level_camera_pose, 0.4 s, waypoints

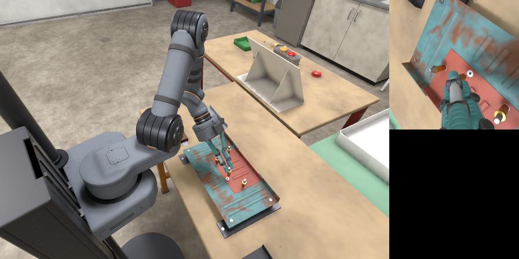R 120 690 485, 45 74 -50, -89 34 -30, 11. Base. Camera 802, 0 71 71, 100 1 0
R530672371545574450411534470011 B500500500

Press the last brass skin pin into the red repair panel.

R530674371543575449410532471000
